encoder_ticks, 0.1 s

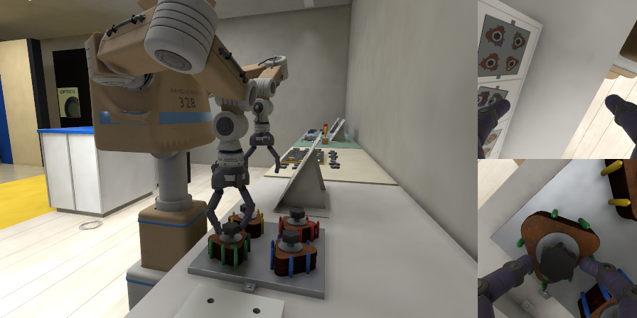R joints 93 34 -114 123 -70 -10 130, 294 -240 89, -1 0 -100, 69 72 -1, 46, tips 0 -32 146, 0 31 146. L joints 106 21 -119 130 -63 -2 -142, 277 184 136, 0 0 -100, -92 -40 0, 102, tips 0 60 146, 0 -59 147. Torso joints 615. Base. Camera 484 -810 352, -28 94 -17, 96 29 0
3107,2438,746,3448,1256,1933,3530,46,0,-32,146,0,31,146,3257,2289,699,3522,1330,2020,427,102,0,60,146,0,-59,147,615,0,0,2048

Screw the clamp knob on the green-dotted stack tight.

3113,2440,749,3455,1252,1938,3535,50,0,-33,146,0,32,146,3257,2289,699,3522,1330,2020,427,102,0,60,146,0,-60,147,615,0,0,2048
